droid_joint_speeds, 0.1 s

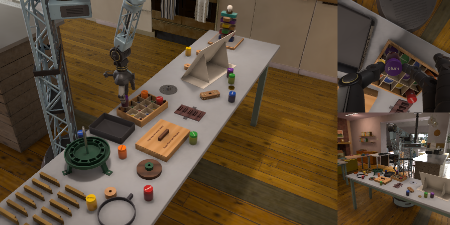R joints 50 70 0 131 -8 -20 -113, 298 -260 127, 2 5 -100, 33 94 5, 36, tips 0 -32 176, 30 98 175, 0 28 178, -30 94 177. Torso joints 860. Base. Camera 184 -1881 1194, 18 79 -59, 98 -21 1

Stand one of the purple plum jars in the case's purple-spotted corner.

[-0.01, 0.04, 0.00, -0.03, 0.01, -0.01, 0.01, 0.86, 0.000, 0.000, 0.000, 0.000, 0.000, 0.000, 0.000, 0.000, 0.000, 0.000, 0.000, 0.000, 0.000, 0.000, 0.000, 0.00]
